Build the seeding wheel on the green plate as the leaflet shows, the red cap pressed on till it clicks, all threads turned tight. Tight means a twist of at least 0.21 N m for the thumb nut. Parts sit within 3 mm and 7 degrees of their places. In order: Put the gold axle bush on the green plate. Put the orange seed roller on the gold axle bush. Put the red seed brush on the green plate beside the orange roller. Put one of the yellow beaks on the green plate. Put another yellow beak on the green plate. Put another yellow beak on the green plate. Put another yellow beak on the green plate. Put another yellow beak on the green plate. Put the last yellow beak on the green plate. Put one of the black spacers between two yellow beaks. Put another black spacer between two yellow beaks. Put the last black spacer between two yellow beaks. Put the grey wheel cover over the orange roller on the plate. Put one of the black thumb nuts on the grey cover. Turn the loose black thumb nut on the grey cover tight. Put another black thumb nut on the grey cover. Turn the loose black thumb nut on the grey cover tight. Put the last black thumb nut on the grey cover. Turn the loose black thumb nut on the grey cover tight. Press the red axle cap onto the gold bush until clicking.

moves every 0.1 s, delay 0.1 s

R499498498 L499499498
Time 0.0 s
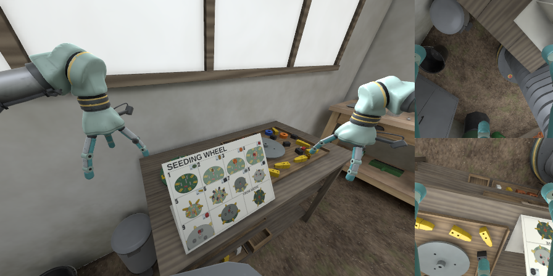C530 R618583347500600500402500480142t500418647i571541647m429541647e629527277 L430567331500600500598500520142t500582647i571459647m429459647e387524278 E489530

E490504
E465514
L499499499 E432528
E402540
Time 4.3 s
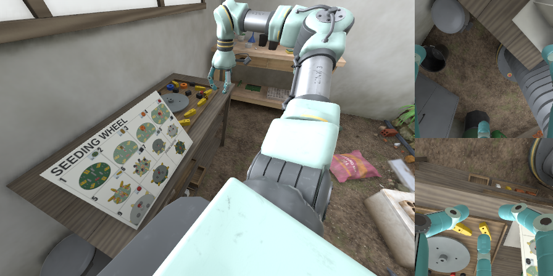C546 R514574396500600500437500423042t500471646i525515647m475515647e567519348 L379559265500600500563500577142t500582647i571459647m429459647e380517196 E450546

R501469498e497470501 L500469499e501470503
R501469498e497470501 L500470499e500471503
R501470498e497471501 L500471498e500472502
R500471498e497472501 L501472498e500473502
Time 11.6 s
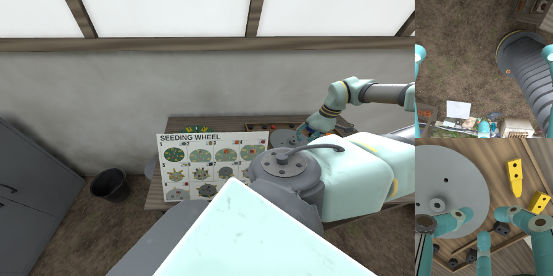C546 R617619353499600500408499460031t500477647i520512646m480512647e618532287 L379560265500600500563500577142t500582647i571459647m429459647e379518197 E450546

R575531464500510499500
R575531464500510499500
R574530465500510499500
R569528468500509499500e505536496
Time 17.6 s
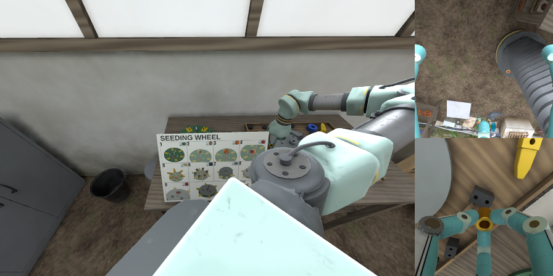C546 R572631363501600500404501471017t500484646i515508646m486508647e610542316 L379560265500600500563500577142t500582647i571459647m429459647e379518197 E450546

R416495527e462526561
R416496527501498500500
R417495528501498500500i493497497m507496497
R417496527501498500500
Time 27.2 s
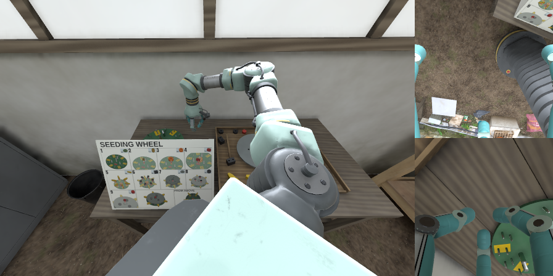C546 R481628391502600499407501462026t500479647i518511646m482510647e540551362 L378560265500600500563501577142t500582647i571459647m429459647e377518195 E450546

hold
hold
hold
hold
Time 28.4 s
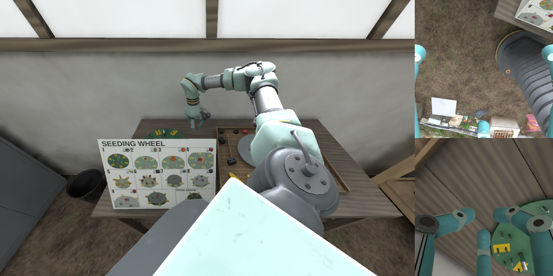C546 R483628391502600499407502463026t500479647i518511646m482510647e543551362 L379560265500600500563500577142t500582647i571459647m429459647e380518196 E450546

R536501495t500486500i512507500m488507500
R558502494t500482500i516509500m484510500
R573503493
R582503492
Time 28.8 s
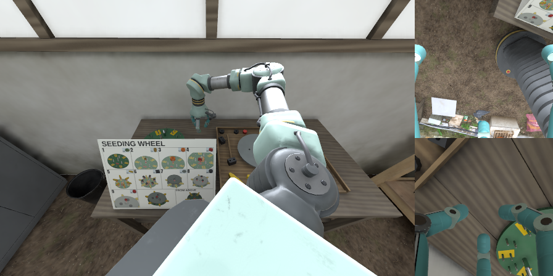C546 R494629391502600500407502463054t500464647i530517647m470517647e557552359 L379560265500600500563500577142t500582647i571459647m429459647e380518196 E450546

R585504491
R585504491500501501500
R585504491
R586504491
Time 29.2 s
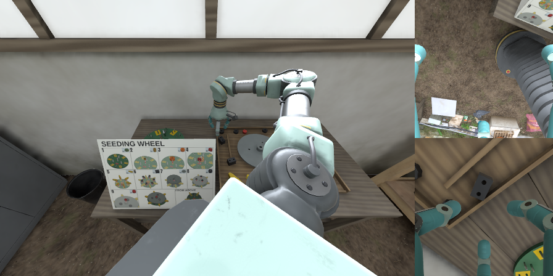C546 R520631389501600500407501463064t500460647i535520646m465520647e579555349 L379560265500600500563500577142t500582647i571459647m429459647e379518196 E450546

R586504491
R587504491e549513456
R586503491e544515455
R586504491e539512456
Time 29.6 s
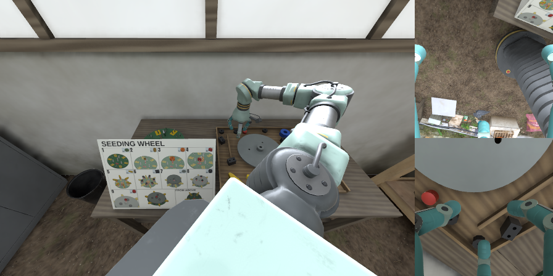C546 R544632387501600500407500463064t500460647i535520646m465520647e593558339 L379560265500600500563500577142t500582647i571459647m429459647e379518196 E450546

R586504491e533507459
R586504491e528503462
R586503492500501500500e523502466
R586503492e519502469
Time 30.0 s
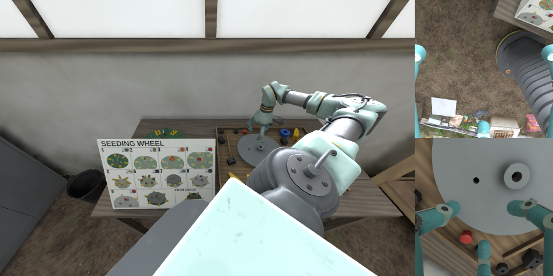C546 R575634385500600499407500463064t500460647i535520646m465520647e607561322 L379560265500600500563500577142t500582647i571459647m429459647e379518196 E450546

R586504491e515501474
R586504491501500500500e512501479
R586504491e508501485
R585504492e503503493
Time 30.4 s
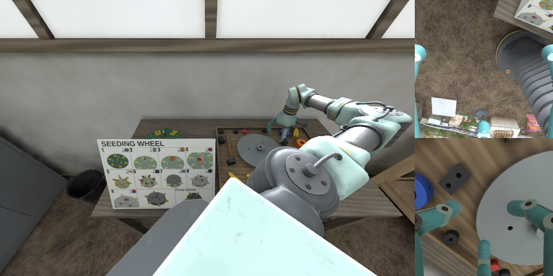C546 R602636384500600500407499464064t500460647i535520646m465520647e611562315 L379560265500600500563500577142t500582647i571459647m429459647e379518197 E450546

R582503492
R572503492
R557502493
R536500495
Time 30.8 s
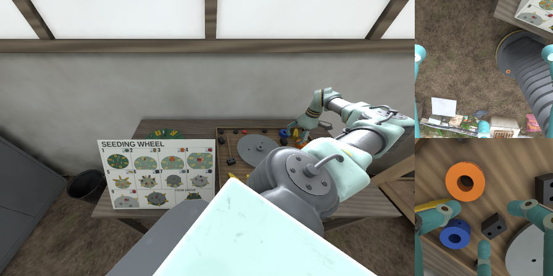C546 R627638382499600500407499464064t500460647i535520646m465520647e611564316 L378561265500600500563500577142t500582647i571459647m429459647e379518197 E450546

hold
R507498498
R503498498500501500500
L500499498
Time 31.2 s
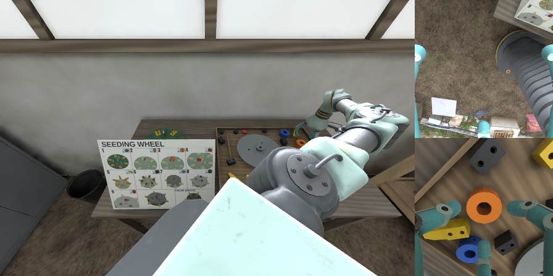C546 R634639381500600500407500464064t500460647i535520646m465520647e610564317 L378561265500600500563500577142t500582647i571459647m429459647e379518196 E450546

hold
hold
R499508499500501500500
R498518499500502499500
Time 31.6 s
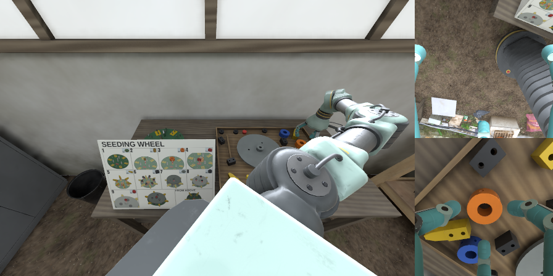C546 R634639381500600500406500465064t500460647i535520646m465520647e610564317 L378561265500600500563500577142t500582647i571459647m429459647e379518196 E450546

R498525499
R499525499
R499518499
hold
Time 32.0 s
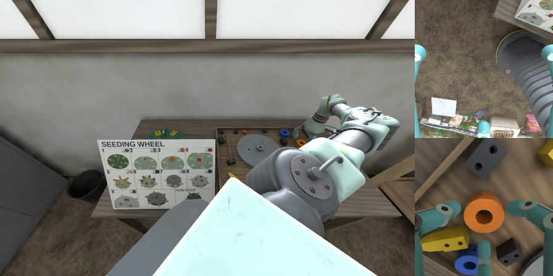C546 R634646381500600500406500466064t500460647i535520646m465520647e608568318 L378561265500600500563500577142t500582647i571459647m429459647e379518196 E450546

hold
hold
hold
hold
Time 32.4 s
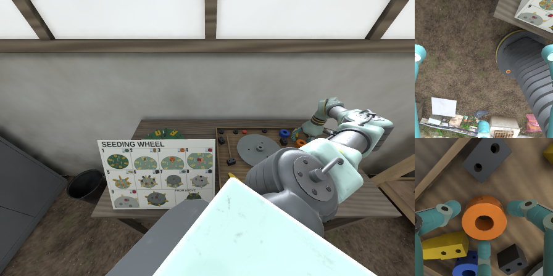C546 R634648381500600500406500466064t500460647i535520646m465520647e608569319 L378561265500600500563500577142t500582647i571459647m429459647e379518196 E450546

Rt500504500i497498500m504497500
Rt500505500i496498500m505497500
Rt500505500i496498500
Rt500505500i496498500m505497500
Rt500505500i496498500m505497500
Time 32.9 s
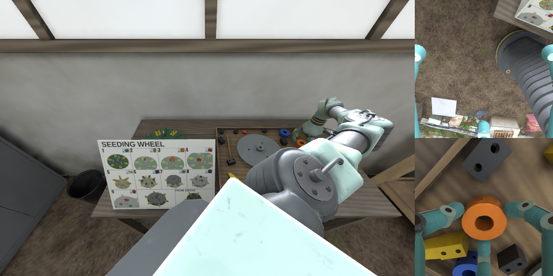C546 R634648381500600500406500466054t500465647i531518646m470517647e608569319 L378561265500600500563500577142t500582647i571459647m429459647e379518196 E450546

Rt500505500i496498500m505497500
Rt500501500i499499500m502499499
Rt500504498i495497498m506496497
Rt500508497i490494497m510493496
Rt500510497i488493496m512492496
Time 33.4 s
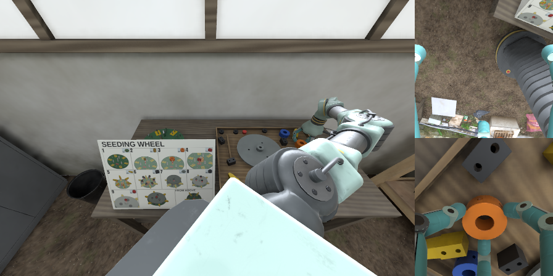C546 R634648381500600500406500466050t500467647i530517646m472517647e608569319 L378561265500600500563500577142t500582647i571459647m429459647e379518196 E450546

Rm511493496
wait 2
R496483498
R488469499e508484489
R468462499500498500500e512481484
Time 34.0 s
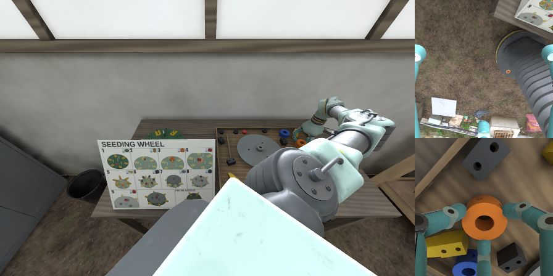C546 R632645381500600500406500466049t500468646i529517646m472516646e609567317 L378561265500600500563500577142t500582647i571459647m429459647e379518196 E450546

R446465500500496500500
R429474500500495500500
R420481500500494500500
R417487500500494500500
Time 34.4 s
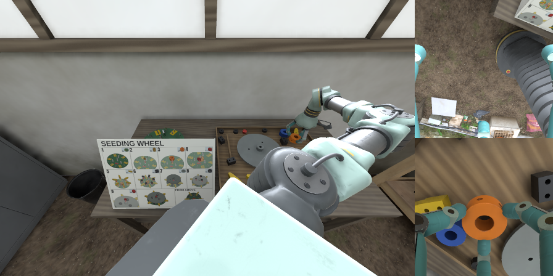C546 R617635382501600500407501463049t500468646i529517646m472516646e612562313 L378560265500600500563500577142t500582647i571459647m429459647e379518197 E450546

R415491500500494501500e494498512
R415493500500494501500e490500519
R415493500500494501500e486502525
R415493500500494500500e482502530
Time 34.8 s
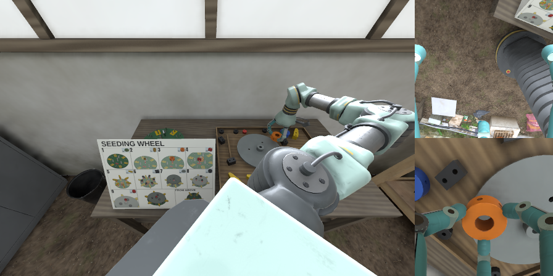C546 R587633382501600500410501456049t500468646i529517646m472516646e610560317 L379560265500600500563500577142t500582647i571459647m429459647e379518197 E450546

R416493500500494500500
R416493500500494500500
R416493500500494500500
R416493500499494500500
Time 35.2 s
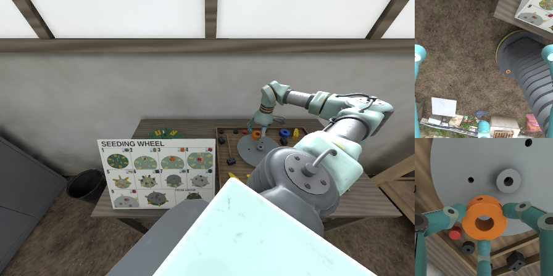C546 R560632382501600500413501450049t500468646i529517646m472516646e603560328 L379560265500600500563500577142t500582647i571459647m429459647e379518196 E450546

R415493500499494501500
R416493500500494501500
R416493500500494501500
R416492500500494500500
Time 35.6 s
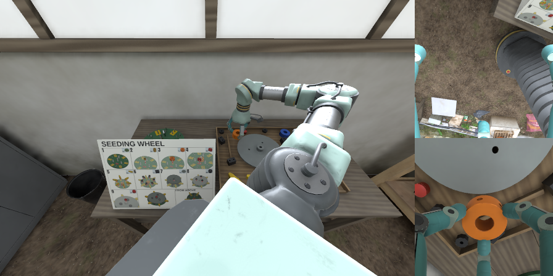C546 R533630383501600500417501445049t500468646i529517646m472516646e589557342 L379560265500600500563500577142t500582647i571459647m429459647e379518196 E450546

R415492500500494500500
R415493500500494500500e431489540 Le500501502
R415493501500494500500e428488535
R416493501500494500500
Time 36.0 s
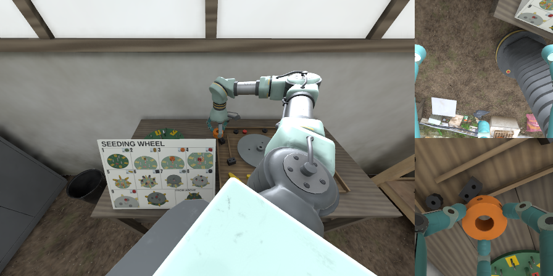C546 R510628383502600499420501440049t500468646i529517646m472516646e574555352 L379560265500600500563500577142t500582647i571459647m429459647e379518196 E450546

R416492501500494500500
R416492500500494500500
R416493499500494501500
R416493499500494501500
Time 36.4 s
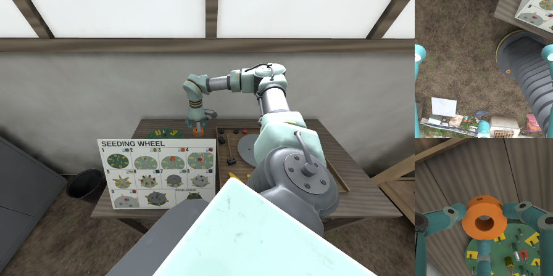C546 R480626383502600499425501434049t500468646i529517646m472516646e544551362 L379560265500600500563500577142t500582647i571459647m429459647e380518196 E450546

R416493500500494501500
R415493500501494500500
R416494500501494500500
R421496499501494500500
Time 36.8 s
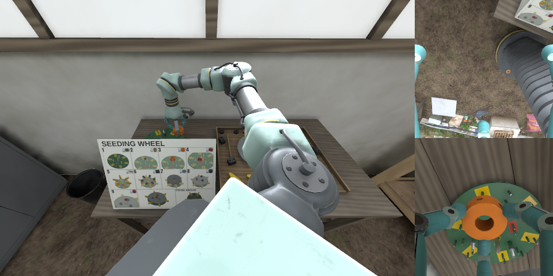C546 R453625384502600499429501429049t500468646i529517646m472516646e517551362 L379560265500600500563500577142t500582647i571459647m429459647e380518196 E450546

R430498499500495501500
R450506498500496501500
R470512499
R487512499
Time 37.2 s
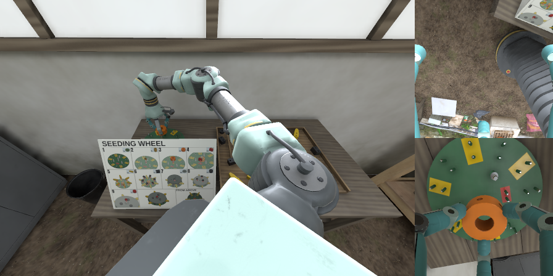C546 R435626383502600499433501426049t500468646i529517646m472516646e498554356 L379560265500600500563500577142t500582647i571459647m429459647e380518196 E450546

hold
hold
R500499499501500500500
hold
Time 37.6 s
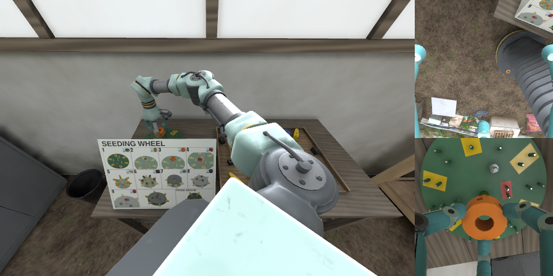C546 R433628384502600499433500426049t500468646i529517646m472516646e496555355 L379560265500600500563500577142t500582647i571459647m429459647e380518196 E450546

hold
R502501498
R503504498500499500500
R503512498
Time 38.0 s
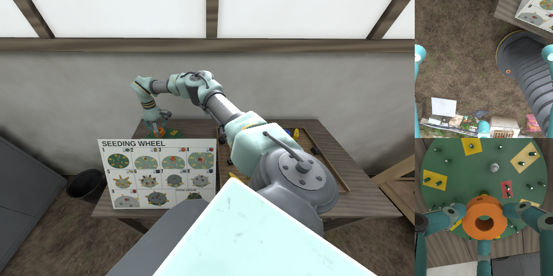C546 R433629384502600499433501426049t500468646i529517646m472516646e496556355 L379560265500600500563500577142t500582647i571459647m429459647e380518196 E450546

R502519498
R501525498500499500500
R501525498
R501520499500499500500
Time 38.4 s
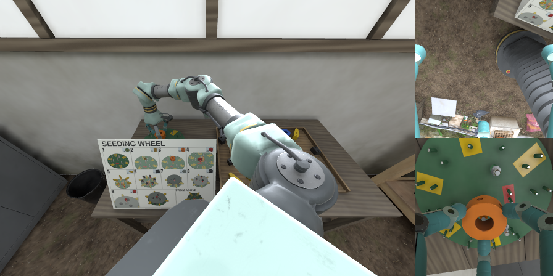C546 R433636383502600499434501425049t500468646i529517646m472516646e495560355 L379560265500600500563500577142t500582647i571459647m429459647e380518196 E450546

R501514498
R501511498
R501510498
R501511499
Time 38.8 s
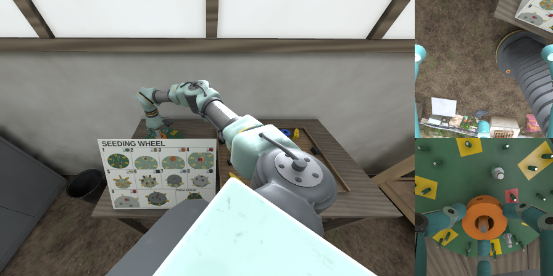C546 R433641383502600499435501424049t500468646i529517646m472516646e494563354 L379560265500600500563500577142t500582647i571459647m429459647e380518196 E450546

R501513498
R502515498
R502513499
R502509499
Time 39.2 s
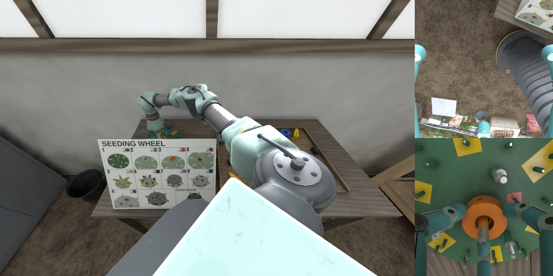C546 R433646383502600499435501424049t500468646i529517646m472516646e493566353 L379560265500600500563500577142t500582647i571459647m429459647e380518196 E450546

Ri488494496m510493497
hold
hold
Rt500505499i494497499m505497499
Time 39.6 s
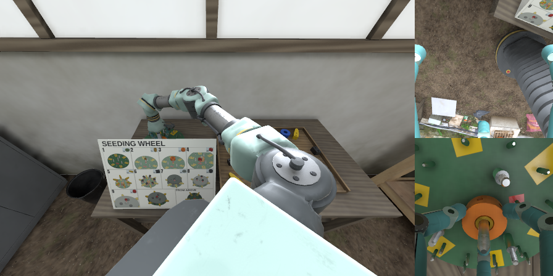C546 R433647384502600499435501424049t500468646i529517646m472516646e492567353 L379560265500600500563500577142t500582647i571459647m429459647e380518196 E450546

Rt500499500i500499500m501500500
Rt500498500i502501500m499501500
Rt500497500i503501500m498501500
Rt500497500i503502500m497502500
hold
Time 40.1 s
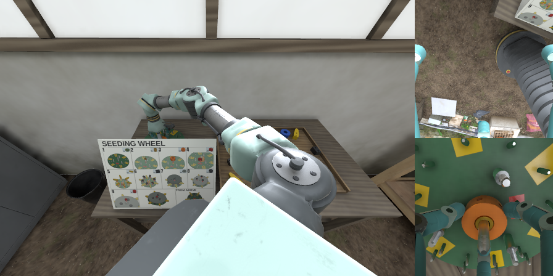C546 R433647383502600499435501424054t500465647i531518646m470517647e493567353 L379560265500600500563500577142t500582647i571459647m429459647e380518196 E450546

Rt500498500i501501500m498501500
hold
Rm499501500
hold
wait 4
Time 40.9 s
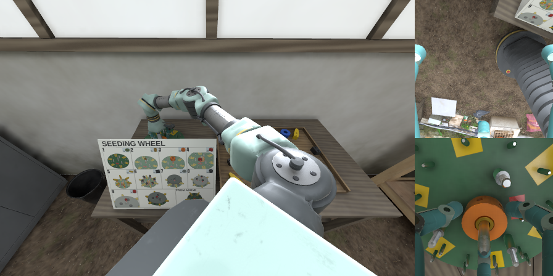C546 R433647383502600499435501424059t500462647i533519646m468519647e493567353 L379560265500600500563500577142t500582647i571459647m429459647e380518196 E450546

hold
R502480498
R506462497500499500500t500504500i497498500m504498500
R518445494500495500500t500505500i496498500m504497500
R535441490500490500500i496498500
R555454484499484501500t500503499i496498499m504497499
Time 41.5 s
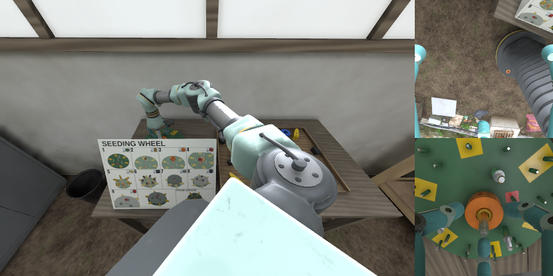C546 R436636383502600499437501423052t500466647i530517646m471517647e501558357 L379560265500600500563500577142t500582647i571459647m429459647e380518196 E450546

R571473479498480501500t500501500i499499500m501499500
R581490476498477501500e584486513
R585498474498475501500
R585501473498475501500
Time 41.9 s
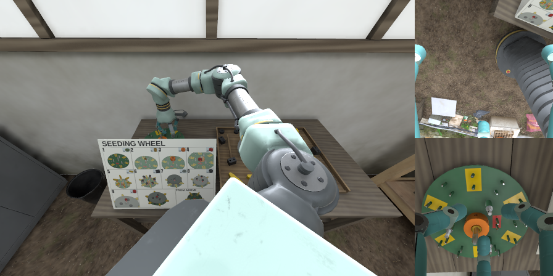C546 R457628377501600499455500411049t500468646i528516646m472516647e527551363 L379560265500600500563500577142t500582647i571459647m429459647e380518196 E450546

R585503473498475501500
R585503473498475501500
R585503473498475501500
R585503473498475501500
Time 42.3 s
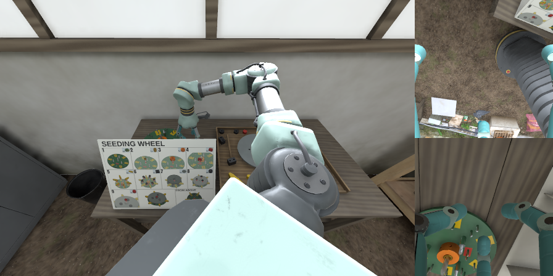C546 R484629370500600498481498402049t500468647i529516646m472516647e555552360 L379560265500600500563500577142t500582647i571459647m429459647e380518196 E450546

R585503473498475501500
R584503474498475501500
R584503474498475501500
R584503474498475501500
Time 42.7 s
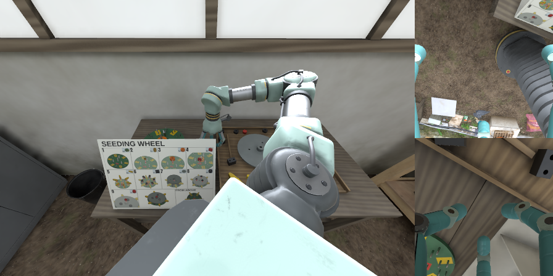C546 R511630362499600496508496400049t500468647i529516646m472516647e582556348 L379560265500600500563500577142t500582647i571459647m429459647e379518196 E450546

R584502474498475501500e570517438
R584502474498475501500e564515433
R584503474498475501500e558509429
R584503474499474501500e550502427
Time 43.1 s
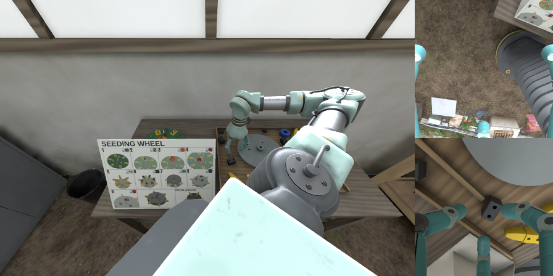C546 R538632355499600494535494406049t500468647i529516646m472516647e604561327 L379560265500600500563500577142t500582647i571459647m429459647e379518196 E450546

R585503474499474501500e542492428
R585502474499474501500e536485428
R585502474499474501500e528481432
R585502474499475501500e521477436
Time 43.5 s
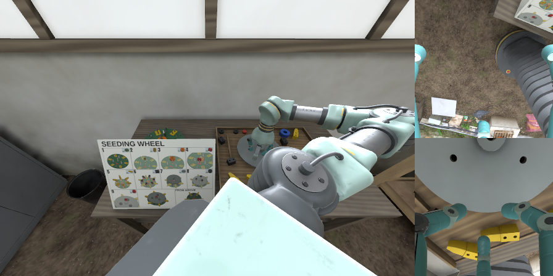C546 R564633348499600492559494420049t500468647i529516646m472516647e617558304 L379560265500600500563500577142t500582647i571459647m429459647e379518197 E450546

R585502475499475501500e515476443
R585502475499475501500e511476447
R585503475498474501500e507479455
R584503474499474501500e504481460
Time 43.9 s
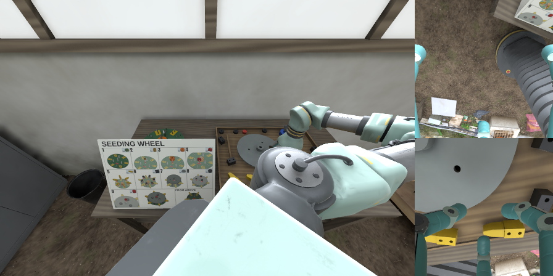C546 R591635341500600490579494439049t500468647i529516646m472516647e621551286 L379561265500600500563500577142t500582647i571459647m429459647e379518197 E450546

R581502475499475501500e502484467
R571501478499479501500e501489475
R557500482499483501500e500492485
R536500488499489500500
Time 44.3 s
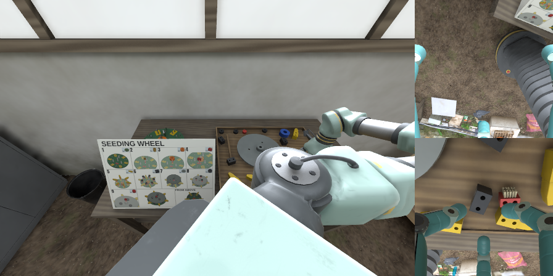C546 R614636335501599489591495459049t500468647i529516646m472516647e622547278 L378560265500600500563500577142t500582647i571459647m429459647e379518197 E450546

R519500493
R507499497500497500500
hold
hold
